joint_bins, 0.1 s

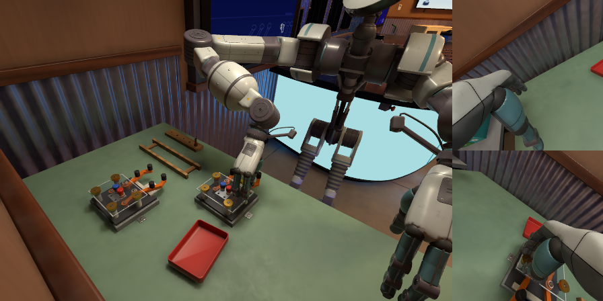R joints 118 51 -110 123 43 -67 88, 670 -142 83, 4 2 -100, 100 -2 4, 17, tips 18 40 153, 34 78 154, 9 77 154. L joints 84 40 -42 102 46 -93 39, 810 219 242, 1 0 -100, -100 0 -1, 119, tips 21 14 152, 30 -130 154, 6 -130 154. Torso joints 481. Base. Camera 1167 81 600, -70 -43 -56, -55 84 4

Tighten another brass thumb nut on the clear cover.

130 123 128 127 133 115 143 5 128 128 128 128 128 128 128 128 128 128 128 128 128 128 128 128 255 128 128 128 128 128 128 128 128 128 127 128 128 128
